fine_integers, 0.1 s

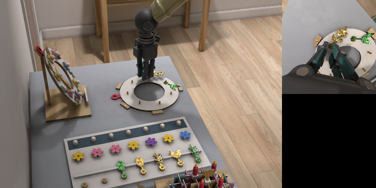R 728 -456 40, 0 -1 -100, -64 76 -1, 16. Camera 617 842 961, 8 -78 -62, -99 -11 1
72801,-45579,4048,10747,-29443,186,1621

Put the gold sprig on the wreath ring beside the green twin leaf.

72820,-45629,3496,10747,-29445,189,1240
